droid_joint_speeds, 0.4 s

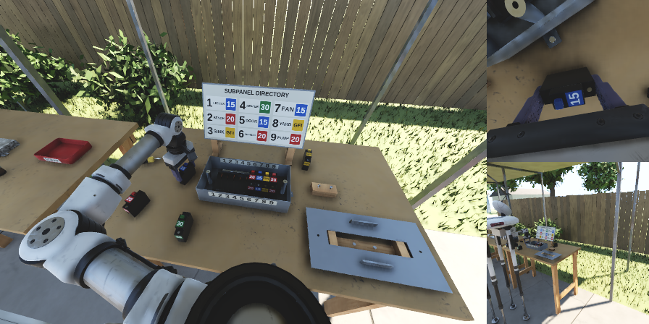R joints -84 86 87 94 94 93 96, 674 329 44, 0 0 -100, -96 27 0, 75. Torso joints 641. Base. Head 10 46. Camera 249 14 584, 69 12 -72, 18 -98 0

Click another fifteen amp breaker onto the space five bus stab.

[0.02, 0.21, -0.20, -0.03, -0.22, 0.19, -0.01, 0.41, 0.000, 0.000, 0.000, 0.000, 0.00, 0.00]
